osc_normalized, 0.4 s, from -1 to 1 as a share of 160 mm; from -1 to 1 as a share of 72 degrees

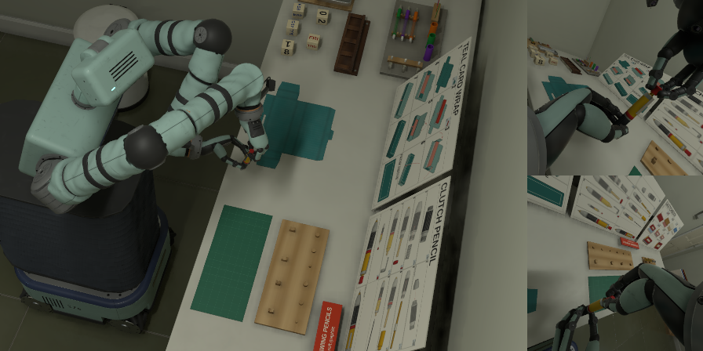R 543 -9 197, -21 7 -97, 62 -76 -19, 3, tips 13 29 105, 17 45 105, 4 46 106. L 517 4 120, 87 -41 -26, -43 -90 0, 11, tips 13 -27 104, 18 -50 105, 4 -51 105. Base. Camera 791 -1051 1777, -11 52 -84, 97 24 2

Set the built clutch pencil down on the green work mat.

[0.000, 0.000, 0.000, 0.000, 0.000, 0.000, 0.90, 0.004, -0.041, 0.012, 0.002, 0.024, 0.007, -0.002, 0.024, 0.005, 0.000, 0.000, 0.000, 0.000, 0.000, 0.000, 1.00, -0.007, 0.001, 0.000, 0.000, 0.000, 0.000, 0.000, 0.000, 0.000, 0.000, 0.000, 0.000]
